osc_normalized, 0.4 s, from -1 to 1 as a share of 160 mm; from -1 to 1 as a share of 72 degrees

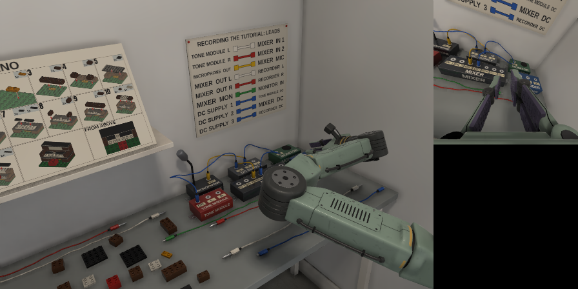R 722 -315 181, 87 -25 -44, -14 -95 27, 20. Base. Camera 226 595 706, 66 -61 -43, -70 -71 -8

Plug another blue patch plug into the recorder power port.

[-0.403, -0.340, -0.100, -0.117, 0.273, 0.159, 0.68, 0.000, 0.000, 0.000]
